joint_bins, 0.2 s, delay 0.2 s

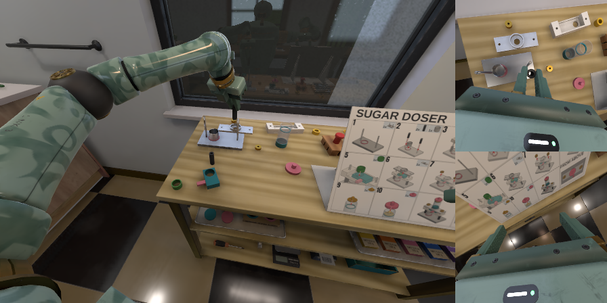R joints 106 76 -63 133 123 -117 -81, 470 -326 216, 49 -3 -87, -9 -100 -1, 110. L joints 114 36 -87 80 105 -88 -119, 704 200 194, 50 -11 -86, -18 -98 2, 16. Torso joints 198. Base. Camera 209 31 437, 69 28 -67, 37 -93 0

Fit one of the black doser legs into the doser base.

129 128 128 129 129 127 129 255 125 120 130 113 124 132 119 0 128 128 128 128
